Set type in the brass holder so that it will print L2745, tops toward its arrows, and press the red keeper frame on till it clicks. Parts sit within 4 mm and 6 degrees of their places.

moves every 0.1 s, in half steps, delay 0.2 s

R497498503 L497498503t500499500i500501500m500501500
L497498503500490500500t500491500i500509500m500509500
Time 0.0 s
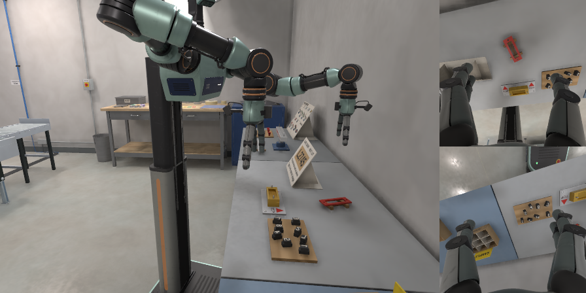C516 R521556422500600500533500595126t500425646i512574647m488574647e448468410 L617563499500600500468500405126t500575645i512426647m488426647e554516548

L499498504500476500500t500488500i500512500m500512500
R495496502 L498496506500456500500t500489500i500511500m500511500
L496496505500436500500t500491500i500511500m500511500
L496496505500424500500t500493500i500511500m500511500
L497498503500424500500t500494500i500511500m500511500
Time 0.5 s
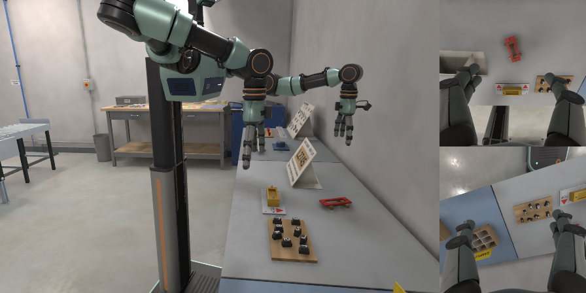C516 R521556422500600500533500594126t500425646i512574647m488574647e448468410 L617563499500600500490500400108t500563646i512438647m488438647e554516548

L499498504501434498500t500494500i500511500m500511500
L499498504501452498500t500494500i500511500m500511500
L497496503498470499500t500493500i500511500m500511500
Lt500492500i500512500m500512500
Lt500491500i500512500m500512500
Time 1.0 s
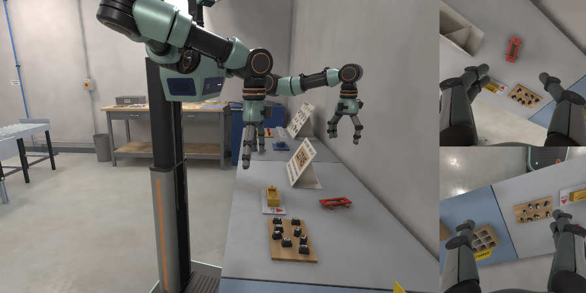C516 R521556422500600500533500595126t500425646i512574647m488574647e448468409 L617563499500600501545500411082t500554646i512454647m488454647e554516547

Lt500491500i500512500m500512500
Lt500491500i500512500m500512500
Lt500491500i500506500m500506500
L496498505t500489500i500506500m500506500
L496496507t500488500i500504500m500504500
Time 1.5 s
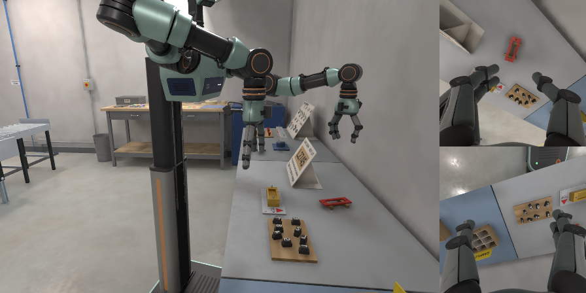C516 R521556422500600500533500595126t500425646i512574647m488574647e448468409 L617563499500600500547500412053t500541646i512471647m488471647e554516548

L496496507i500501500m500501500
Lt500493498i500507498m500507498
L496498505t500497500i500501500m500501500
Lt500493498i500505499m500505499
Lt500498501i500498501m500498501
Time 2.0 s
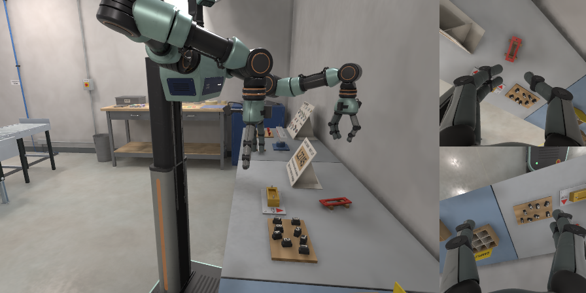C516 R521556422500600500533500595126t500425646i512574647m488574647e448468409 L617563500500600500547500412033t500527645i512477646m488477646e554517548

Lt500499500 B500499496
B499498487
Li500499500m500499500 B498496475
B497494464
B497492454
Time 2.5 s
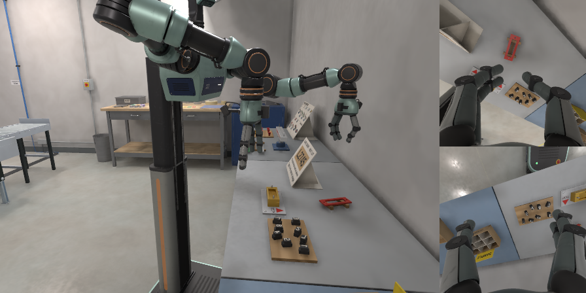C516 R518556420500600500535500594126t500425646i512574647m488574647e445468409 L615563496500600500545500411032t500525645i512476647m488476647e553517546

B496490444
B495489437
B495488430
B494488424
B494487419
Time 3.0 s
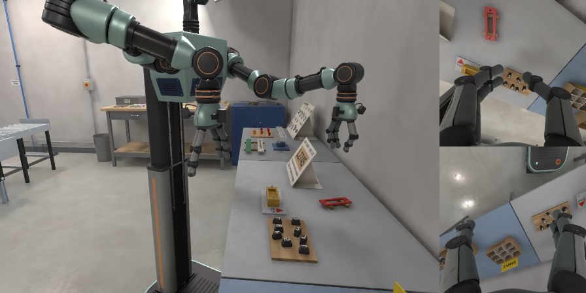C516 R489556408500600500552499585126t500425646i512574647m488574647e418469411 L599563464500600500528500404032t500525645i512476647m488476647e548517527

B493487417
B494486418
B493486417
B494487422
L502498505500500500500 B494488425
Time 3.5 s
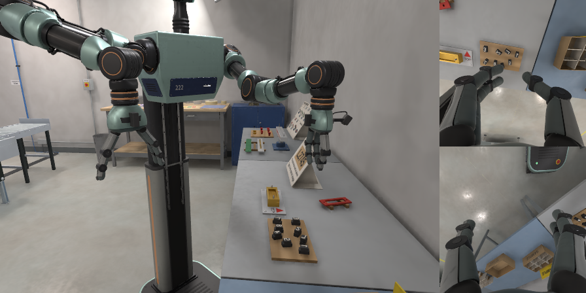C516 R442556401500600500575499567126t500425646i512574647m488574647e375469425 L563563423500600500498500400032t500525645i512476647m488476647e533517499

B495489432
B495490440
B496491448
B497493459
B498495468
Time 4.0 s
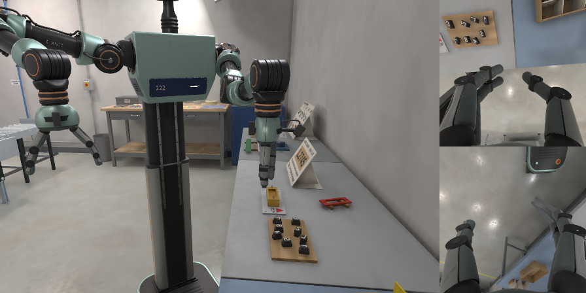C516 R400556407501600500589499546126t500425646i512574647m488574647e341468447 L524563398500600500474500404032t500525645i512476647m488476647e513517477

B499497480
B500499491
hold
hold
hold
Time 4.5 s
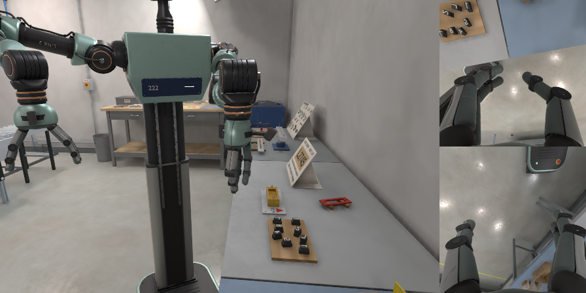C516 R387556411501600500592499538126t500425646i512574647m488574647e330468458 L509563392500600500466500406032t500525645i512476647m488476647e504517471

hold
hold
hold
hold
L502498505
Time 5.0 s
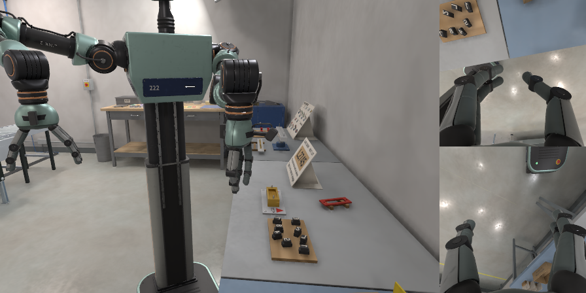C516 R388556411500600500592500538126t500425646i512574647m488574647e330468458 L510563392500600500466500406032t500525645i512476647m488476647e504517471

hold
hold
L509506511500518500500
L519516519500538500500
L533530528500562500500
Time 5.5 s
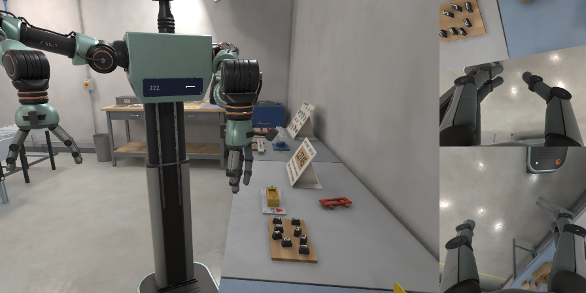C516 R388556411500600500592500538126t500425646i512574647m488574647e330468458 L510563392500600500465500406032t500525645i512476647m488476647e504517471

L541540535500582500500
L547548542500594500500
L551550543500602500500
L551550543500606500500
L552552545500610500500
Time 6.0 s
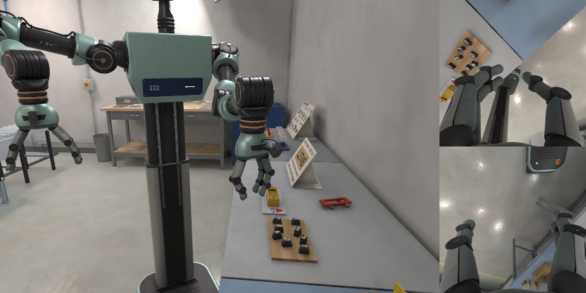C516 R388556411500600500592500538126t500425646i512574647m488574647e330468458 L520573400500600500414500448032t500525645i512476647m488476647e505528476

L552554545500610500500
L551552543500608500500
L553552543500608500500
L553552543500608500500
L553552543500610500500
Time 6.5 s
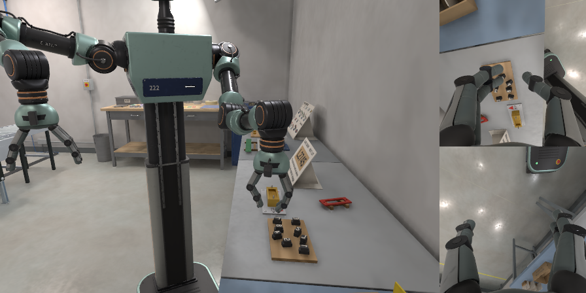C516 R388556411500600500592500538126t500425646i512574647m488574647e330468458 L533587410500600500409500542032t500525645i512476647m488476647e511540485

L551550543500608500500
L551550543500608500500
L553550543500608500500
L552552545500608500500
L552554545500608500500
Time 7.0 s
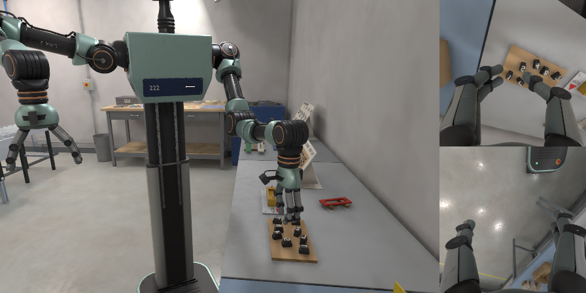C516 R388556411500600500592500538126t500425646i512574647m488574647e330468458 L546601420500600500484500599032t500525645i512476647m488476647e518548494

L553552543500596500500
L553554543500584500500
L545546536500554500500
L534536531500526500500
L519518517498508499500
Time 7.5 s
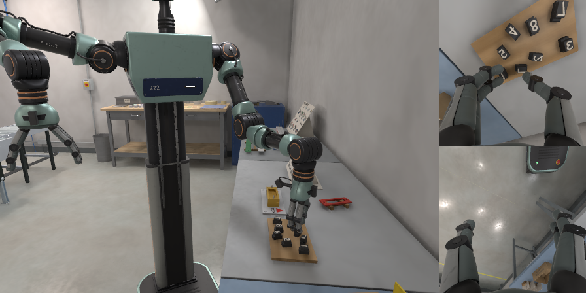C516 R388556411500600500592500538126t500425646i512574647m488574647e330468458 L560615431500600500564500577032t500525645i512476647m488476647e527553503

L506506508
hold
hold
hold
hold
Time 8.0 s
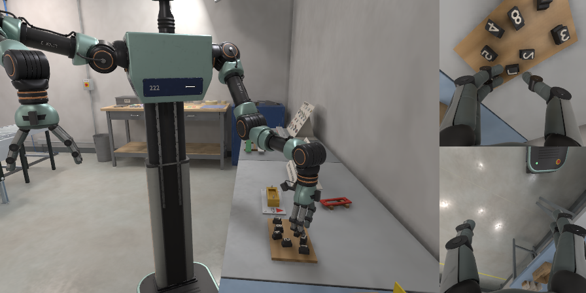C516 R388556411500600500592500538126t500425646i512574647m488574647e330468458 L563619434500600500569500573032t500525645i512476647m488476647e529554506

L500500500
hold
hold
hold
L501512504500502500500t500498500i500502500m500502500
L501526504t500495499i500504499m500504499
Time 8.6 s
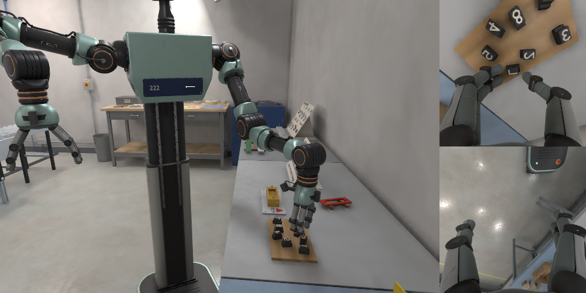C516 R388556411500600500592500538126t500425646i512574647m488574647e330468458 L563619434500600500569500573032t500525645i512476647m488476647e529553506

L501532504500502500500t500498500i500502500m500502500
L501526503t500495499i500504499m500504499
L501514503t500496500i500504500m500504500
Li500504500m500504500
Lt500497501i500504501m500504501
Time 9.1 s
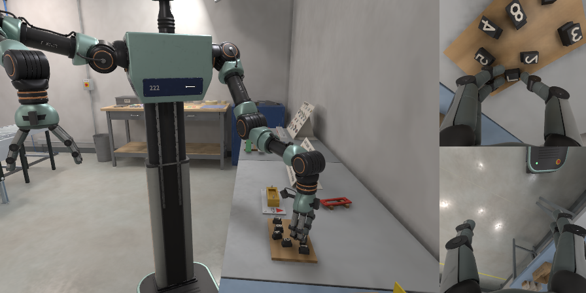C516 R388556411500600500592500538126t500425646i512574647m488574647e330468458 L563626434500600500570500572024t500521645i512480646m488480646e529553505

Lt500497500i500504500m500504500
Lt500496500i500505500m500502500
Lt500499499i500501499
Lt500496498i500502499m500504498
Lt500493497i500504498m500507497
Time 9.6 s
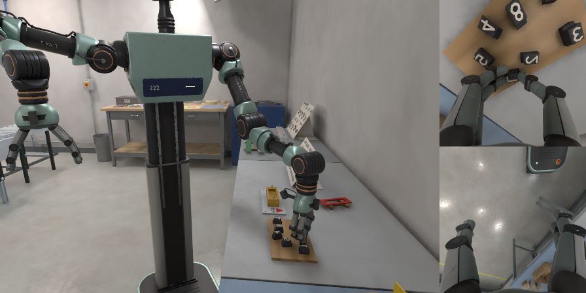C516 R388556411500600500592500538126t500425646i512574647m488574647e330468458 L563626434500600500570500572016t500517645i512486646m488483647e529553505

Lt500492497
L501494504m500508498
L501476504t500494498
L500454506500502500500
L497434527500514500500i500501500m500510497
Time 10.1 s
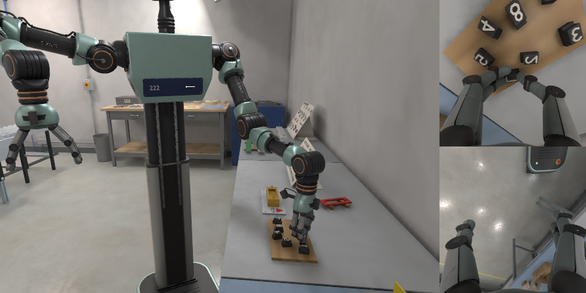C516 R388556411500600500592500538126t500425646i512574647m488574647e330468458 L563625434500600500570500572012t500515644i512489645m488482647e529553505

L492430554501528503500
L487452595501550503500
L482480627501568504500
L480496643501576504500
L480496645501576504500
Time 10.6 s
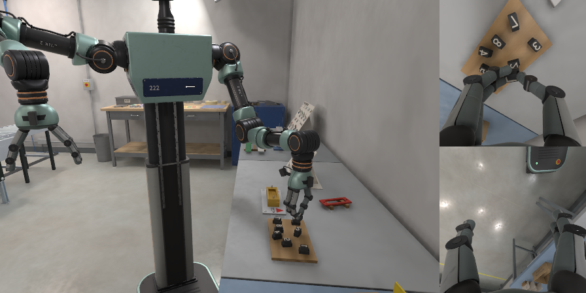C516 R388556411500600500592499538126t500425646i512574647m488574647e330468458 L561612448500600500586500551012t500515644i512490645m488482647e529559517

L480498643501576504500
L481500642501576504500
L482500631501570504500
L483502617501560504500
L487508588501538504500
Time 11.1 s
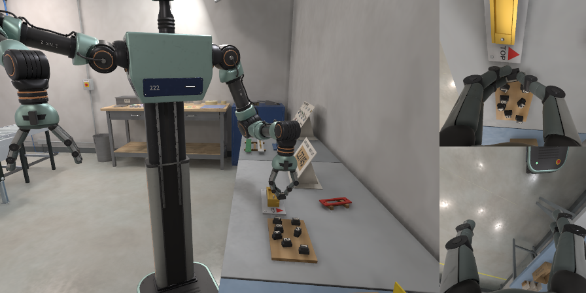C516 R388556411500600500592500538126t500425646i512574647m488574647e330468458 L556611485497600501599503485012t500515644i512490645m488482647e534562556

L491512558501518504500
L495508528
hold
L499500502
hold
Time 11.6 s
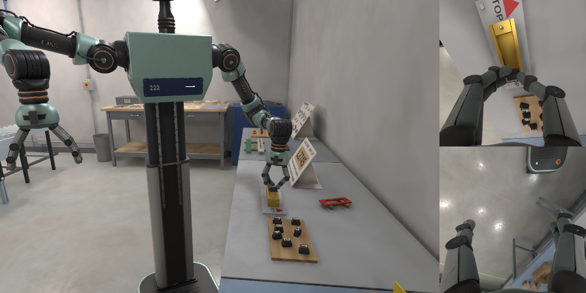C516 R388556412500600500592500538126t500425646i512574647m488574647e330468458 L554613501495600502592505462012t500515644i512490645m488482647e543552578

hold
L501502503497502503500
L501506503496502507500
L501510503
L501512503499500504500
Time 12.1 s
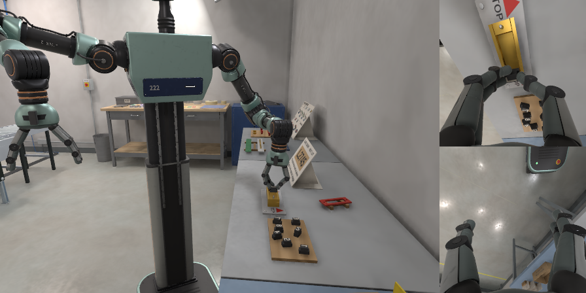C516 R388556411500600500592500538126t500425646i512574647m488574647e330468458 L554613501494600501592506461012t500515644i512490645m488482647e543551578

L502510501
L499510502
L499510502
L499510502t500495499m500511496
L499508502
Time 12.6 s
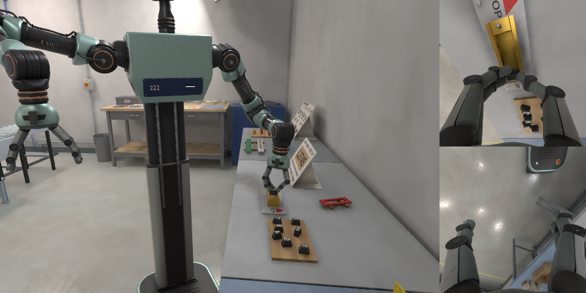C516 R388556411500600500592500538126t500425646i512574647m488574647e330468458 L554617501491600500592508461012t500515644i512490645m488482647e543551578

L499510502
L500510500
L500510500
L500508500
L500508500
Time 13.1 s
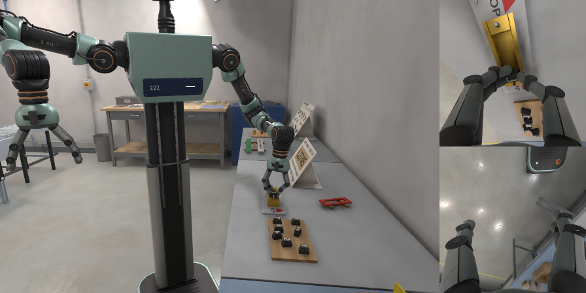C516 R388556411500600500592500538126t500425646i512574647m488574647e330468458 L554620501491600500592508461012t500516645i512490645m488483647e541553578

L500504500
hold
L499502502500500500500
hold
L501500503
hold
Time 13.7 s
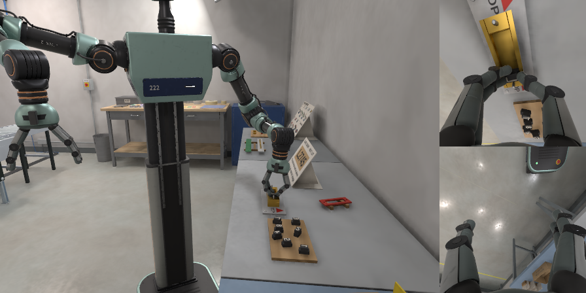C516 R388556412500600500592500538126t500425646i512574647m488574647e330468458 L554621500492600500592508461012t500515645i512490645m488483647e540554577

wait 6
Lt500494498i500501500
L499500502500494500500t500497499m500505499
L499502502500490500500t500501500i500499500m500499500
L500502500500492500500t500502500i500498500m500498500
L499502502t500503500i500496500m500498499
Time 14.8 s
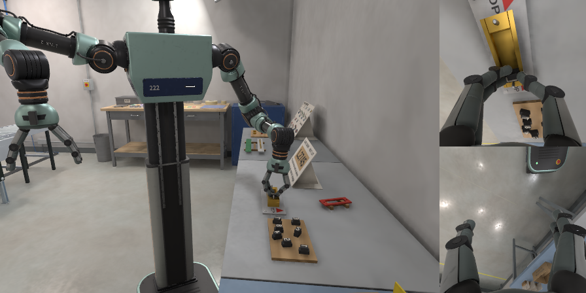C516 R388556411500600500592500538126t500425646i512574647m488574647e330468458 L554621500492600500593508463012t500516645i512491644m488482647e540554577

Lt500505500i500495500m500497499
Lt500508501i500491501m500495500
Lt500509501i500491501
Lt500510502i500492502m500498500
Lt500509502
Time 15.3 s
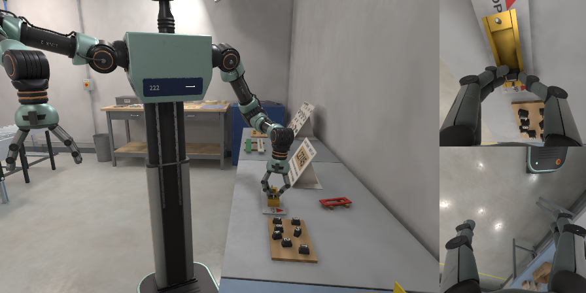C516 R388556411500600500592500538126t500425646i512574647m488574647e330468458 L554621500492600500594508465021t500519644i512484645m488477647e539554577

L500496500t500502501i500497501m500501500
L500478500t500498500
L501462496500496500500
L505464472503474499500
L511476443505450498500i500499500
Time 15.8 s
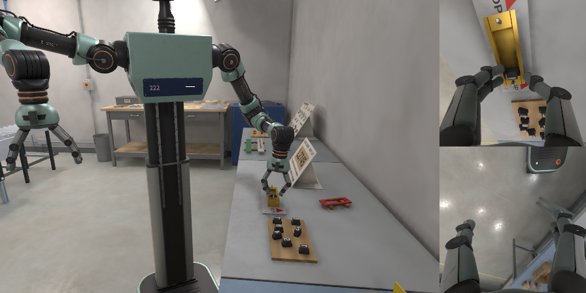C516 R388556411500600500592500538126t500425646i512574647m488574647e330468458 L554618500492600500594508466032t500526646i512478646m488477647e540553577

L516488410506426496500
L520496393506412494500
L521500384504406493500
L521502384504404493500m500499500
L519502388502404494500
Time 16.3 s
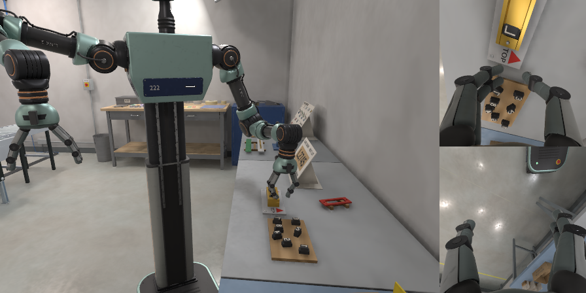C516 R388556412500600500592500538126t500425646i512574647m488574647e330468458 L557614483494600500599506515031t500525646i512477647m488477647e536561558

L521502391500406494500
L519508401500420494500
L517516415499442496500
L512524441499468497500
L509524461499486497500
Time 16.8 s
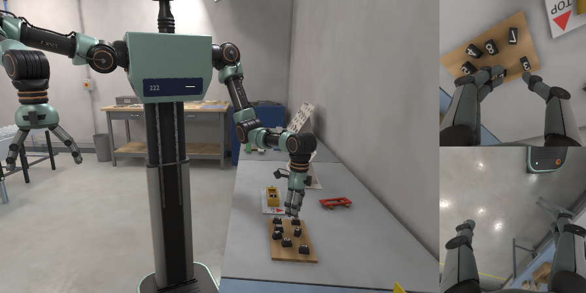C516 R388556411500600500592500538126t500425646i512574647m488574647e330468458 L563616451499600501552500585031t500525646i512477647m488476647e530562525

L505514485
hold
hold
hold
L500510500500498500500t500498500m500501500
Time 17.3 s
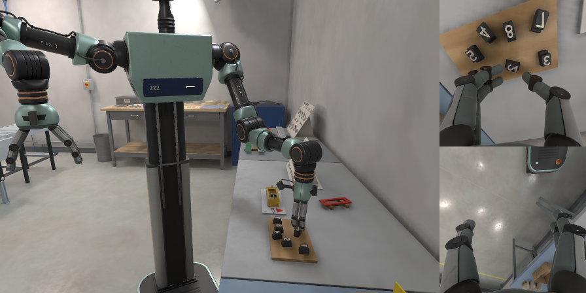C516 R388556411500600500592500538126t500425646i512574647m488574647e330468458 L564620444500600500543500590031t500525646i512477647m488476647e529558515

L500524500t500499500i500501500m500502500
L499528502500498500500
L501522503t500495500i500504500m500505500
L501512503t500494500i500511500m500506500
Li500510500
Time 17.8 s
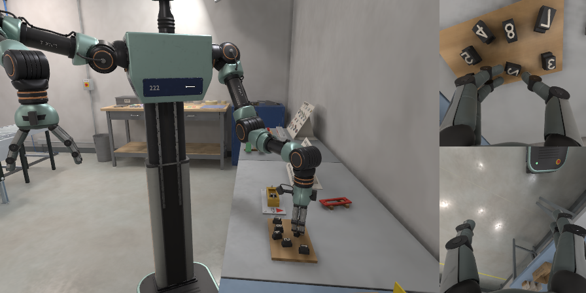C516 R388556411500600500592500538126t500425646i512574647m488574647e330468458 L564625443500600501542499591029t500523646i512477647m488478647e529558515

Lt500494500i500505500m500506500
Lt500499500i500500499m500506500
Lt500496498i500503498m500502499
Lt500494497i500507497m500503498
Lt500491496i500510497m500504497
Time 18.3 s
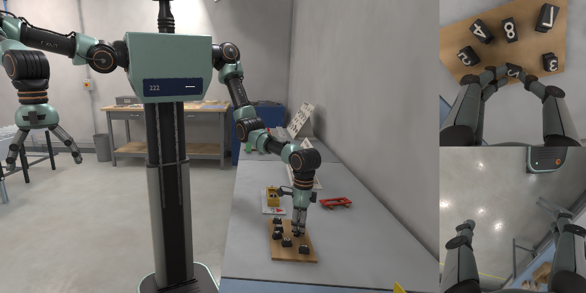C516 R388556411500600500592500538126t500425646i512574647m488574647e330468458 L564626443500600500542499591017t500518646i512483647m488486647e529558514

L501494504m500503498
L501476503
L500454506500496500500t500494498
L496438524500476500500
L491436550500450500500
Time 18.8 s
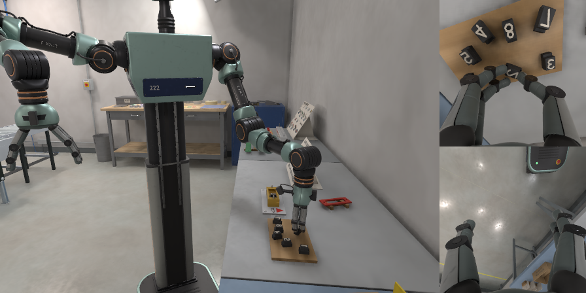C516 R388556411500600500592500538126t500425646i512574647m488574647e330468458 L564623443500600500542500591013t500516645i512483647m488489644e529558515

L487458576500422500500
L483482593499402497500
L480496601499392497500
L480498601499392497500
L481498597498394499500
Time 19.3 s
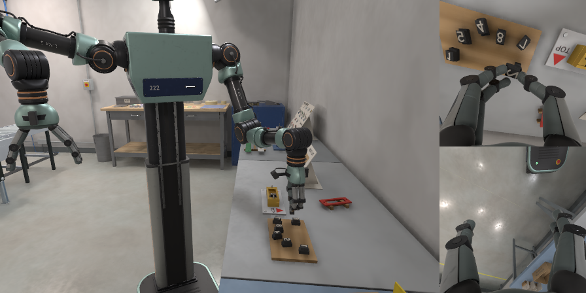C516 R388556411500600500592500538126t500425646i512574647m488574647e330468458 L561612460502600500483501599013t500516645i512483647m488489644e529563530

L483498593498398499500
L484498590498400499500
L484498590498402499500
L484498590499404497500
L483500587497410497500
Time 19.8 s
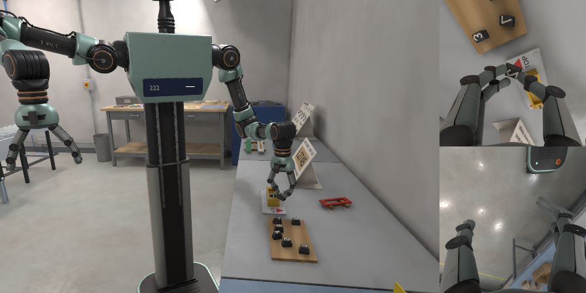C516 R388556411500600500592500538126t500425646i512574647m488574647e330468458 L556612484504600500411503545013t500516645i512483647m488489644e531563557

L485504581496424499500
L488510566498454499500
L491512544500478500500i500511496
L495506520
hold
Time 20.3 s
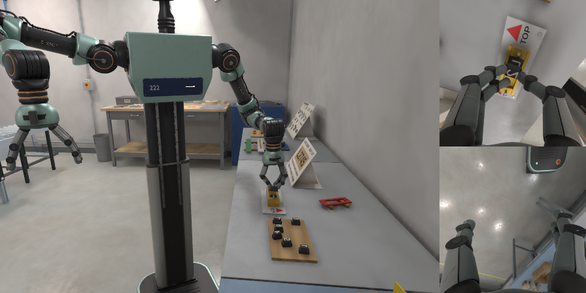C516 R388556412500600500592500538126t500425646i512574647m488574647e330468458 L553613503505600501401505487013t500516645i512483647m488489644e537553581

hold
hold
L501502504498500499500
L500504506494498498500
L500508506492498497500
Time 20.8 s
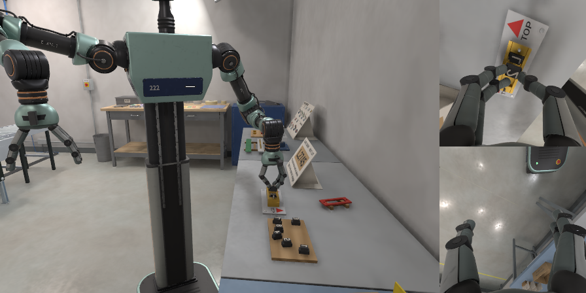C516 R388556411500600500592500538126t500425646i512574647m488574647e330468458 L553614505505600501402505483013t500516645i512483647m488489644e538552583

L501510504
L501512503
L500510500
L499510502
L499510502
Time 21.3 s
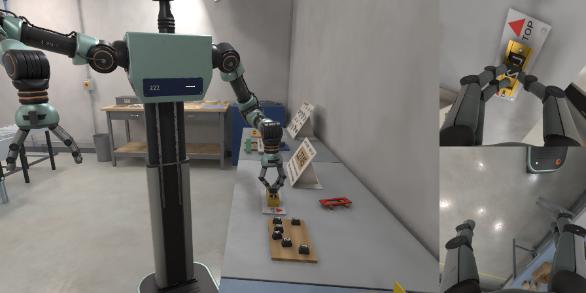C516 R388556412500600500592500538126t500425646i512574647m488574647e330468458 L553617505506600498402506482013t500516645i512483647m488489644e537551585

L499512502
L499510502
L500510500
L501510498t500495499i500512496
L499510497
